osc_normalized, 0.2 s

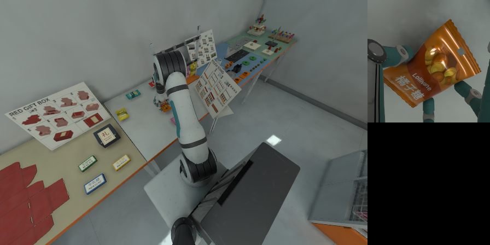R 616 -211 52, 1 1 -100, 8 100 1, 76, tips 0 -45 146, 109 -35 133, 28 38 147, -27 37 147, -107 -34 134. Base. Camera -4 137 799, 42 -39 -82, -68 -73 0

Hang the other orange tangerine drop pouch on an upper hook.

[0.002, -0.145, 0.188, 0.114, -0.052, -0.371, 0.08, 0.000, 0.010, 0.002, -0.014, -0.001, 0.008, -0.005, -0.008, 0.000, 0.005, -0.008, 0.000, 0.000, 0.000, 0.000, 0.000, 0.000, 0.000]
